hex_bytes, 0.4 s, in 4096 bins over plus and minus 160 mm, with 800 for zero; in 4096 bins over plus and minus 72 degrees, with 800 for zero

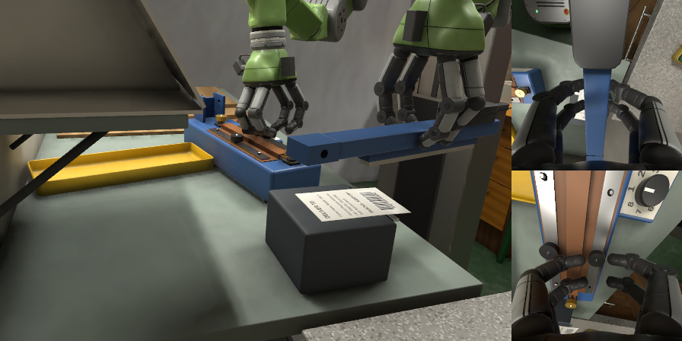R 43 217 766, 12 99 -12, 73 0 68, 27, tips 18 -22 130, 18 22 131, -18 21 130, -18 -21 130. L 203 132 518, 0 100 0, 52 0 -86, 29, tips 19 22 146, 18 -23 146, -18 -23 146, -18 22 146. Base. Camera 292, 2 35 94, 100 -5 0

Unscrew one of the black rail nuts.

8577487FC8FB7F5D92C81800800800800800800800800800800800800800800800800800800E31800800800800800800800800800800800800800800800
